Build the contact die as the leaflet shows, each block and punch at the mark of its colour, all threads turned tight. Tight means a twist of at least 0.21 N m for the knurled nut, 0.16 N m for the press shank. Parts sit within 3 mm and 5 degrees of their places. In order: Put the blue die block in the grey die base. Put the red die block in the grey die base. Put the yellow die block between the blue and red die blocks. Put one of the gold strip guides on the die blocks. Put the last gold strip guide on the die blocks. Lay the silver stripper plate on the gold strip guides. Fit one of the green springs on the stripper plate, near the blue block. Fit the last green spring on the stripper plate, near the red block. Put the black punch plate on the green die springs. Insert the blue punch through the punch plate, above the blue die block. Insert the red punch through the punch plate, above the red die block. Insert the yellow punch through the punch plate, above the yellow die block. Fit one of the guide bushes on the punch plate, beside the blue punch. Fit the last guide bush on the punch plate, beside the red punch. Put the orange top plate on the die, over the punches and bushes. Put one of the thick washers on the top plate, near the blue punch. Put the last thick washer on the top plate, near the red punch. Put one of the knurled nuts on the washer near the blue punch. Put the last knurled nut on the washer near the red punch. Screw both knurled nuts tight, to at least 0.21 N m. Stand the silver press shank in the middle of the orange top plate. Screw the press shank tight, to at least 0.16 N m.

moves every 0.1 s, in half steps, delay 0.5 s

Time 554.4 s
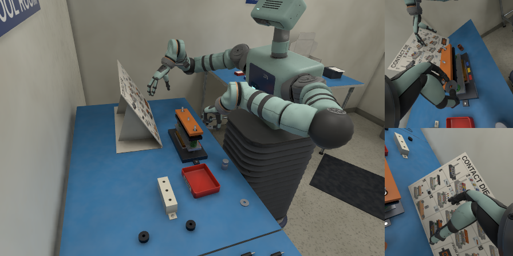C531 R468603503500600500429500430081t512489603i520587605m506590605e504595578 L523610445500600500573499432013t514479591i514444592m505462553e583559366

L452500570503504504500
R504496497499500502500 L471508544
L487514518
L496512503
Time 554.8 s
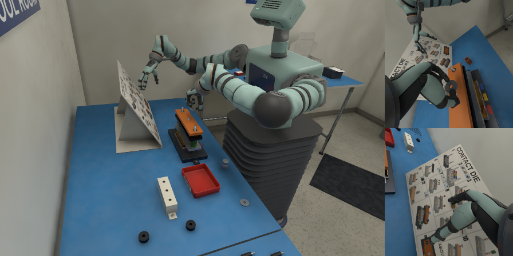C531 R456603517500600499440500420081t512489603i520587605m506590605e508598584 L507606469501600499571499429013t514479591i514444592m505462553e555559382

L499506497
hold
hold
hold
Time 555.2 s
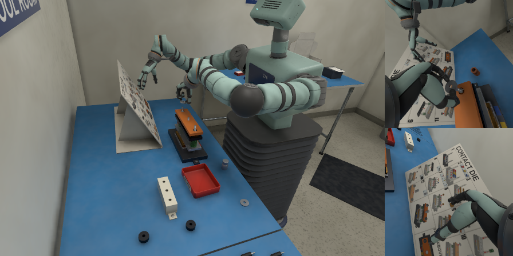C531 R456603518500600500441500420081t512489603i520587605m506590605e508597585 L498607483500600500569499428013t514479591i514444592m505462553e542560397

hold
R504496497
R504496496 L504498496
R504496496 L505498494
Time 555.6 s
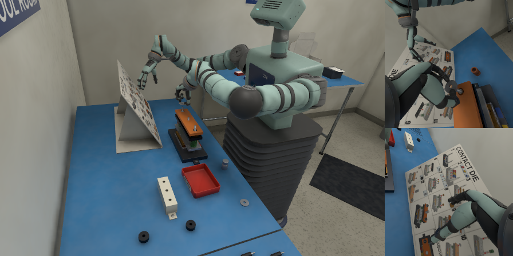C531 R456603518500600500441499420081t512489603i520587605m506590605e508598585 L497608483500600500570500428013t514479591i514444592m505462553e541562398

hold
hold
hold
L503496499504500496500
L501496498509500491500
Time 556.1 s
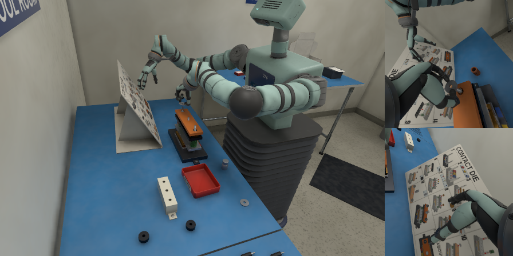C531 R456603518500600500441499420081t512489603i520587605m506590605e508598585 L497609483500600500570500428013t514479591i514444592m505462553e542562398

L499498497513500487500
L499498497518500482500
L501500498514500485500
L504506497509500491500
L503512499
